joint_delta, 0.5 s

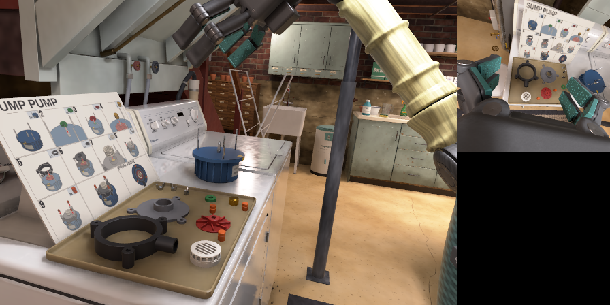R joints 145 25 74 117 93 92 103, 620 -8 368, 67 -28 -69, -34 -94 5, 112. Torso joints 561. Camera 539 472 342, 8 -97 -24, -99 -10 7

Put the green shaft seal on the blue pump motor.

R502562530454611536453501 T499
